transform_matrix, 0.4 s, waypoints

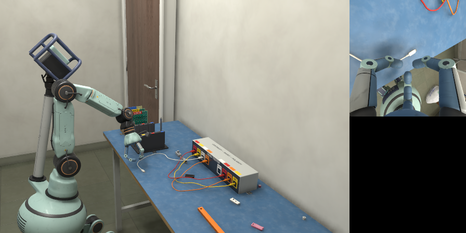R 305 -182 850, 0 -52 -86, -86 -43 27, 23, tips 0 -20 132, 17 10 132, -17 10 132. Base. Camera -594 -1482 1669, 62 71 -34, 75 -66 2
matrix: 0.509 -0.861 -0.005 0.305 -0.739 -0.434 -0.516 -0.182 0.442 0.266 -0.857 0.850; gripper: 0.023; thumb: 0.000 -0.020 0.132; index: 0.017 0.010 0.132; middle: -0.017 0.010 0.132
base: 0.000 0.000 0.000

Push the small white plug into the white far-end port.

matrix: 0.509 -0.861 -0.005 0.306 -0.740 -0.435 -0.514 -0.195 0.440 0.266 -0.858 0.835
